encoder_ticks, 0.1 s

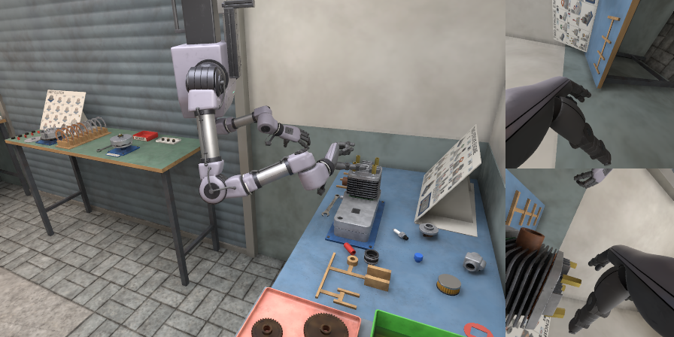R joints -2 18 114 97 -41 -143, 549 -162 233, 97 22 -3, -20 94 29, 96, tips 15 -12 123, 26 105 125, 5 106 125, -11 40 66, -27 38 59. L joints -30 12 139 158 60 165, 344 282 110, 24 63 -74, -96 26 -8, 96, tips 15 12 123, 26 -105 124, 5 -106 125, -16 -106 122, -40 -102 103. Torso joints 482. Base. Camera 311 -1276 707, -11 90 -42, 99 10 -6
2029,2247,3346,3154,1579,425,96,15,-12,123,26,105,125,5,106,125,-11,40,66,-27,38,59,1709,2187,3631,3850,2736,3925,96,15,12,123,26,-105,124,5,-106,125,-16,-106,122,-40,-102,103,482,0,0,2048

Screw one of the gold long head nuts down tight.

2037,2269,3368,3102,1567,530,89,15,-3,124,25,100,126,5,100,125,-12,40,66,-27,38,59,1709,2186,3631,3850,2736,3924,96,15,12,123,26,-105,124,5,-106,125,-16,-106,122,-40,-102,103,482,0,0,2048
